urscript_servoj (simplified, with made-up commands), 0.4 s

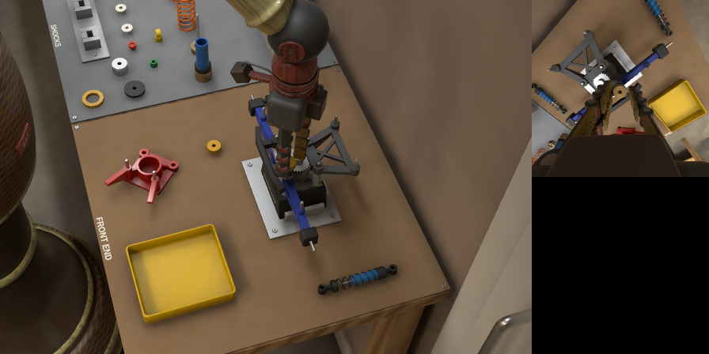R joints 4 28 29 77 0 45 6, 677 -45 148, 0 0 -100, -18 -98 0, 31. Torso joints 340. Camera 738 -822 1191, -7 57 -82, 99 15 2
servoj([0.0710, 0.4933, 0.5129, 1.3376, 0.0002, 0.7922, 0.1114])
rq_move(195)
set_torso([0.340])

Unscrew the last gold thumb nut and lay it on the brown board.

servoj([0.0701, 0.4962, 0.5111, 1.3337, -0.0008, 0.7983, 1.0240])
